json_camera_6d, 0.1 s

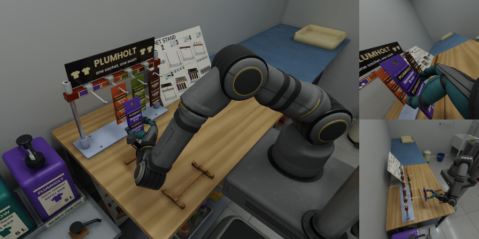R -140 19 712, -74 -31 60, 67 -45 59, 54, tips 14 11 104, 18 78 107, 3 76 105. Base. Camera 628, 4 -78 -63
{"arm": {"position": [-0.140, 0.019, 0.712], "rotation": [-0.089, -0.839, -0.538, 0.669, -0.450, 0.592], "gripper": 0.054, "thumb": [0.014, 0.011, 0.104], "index": [0.018, 0.078, 0.107], "middle": [0.003, 0.076, 0.105]}, "base": [0.000, 0.000, 0.000]}

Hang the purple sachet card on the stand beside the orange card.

{"arm": {"position": [-0.168, 0.024, 0.697], "rotation": [0.028, -0.784, -0.620, 0.669, -0.446, 0.595], "gripper": 0.039, "thumb": [0.012, 0.021, 0.103], "index": [0.018, 0.077, 0.107], "middle": [0.004, 0.066, 0.104]}, "base": [0.000, 0.000, 0.000]}
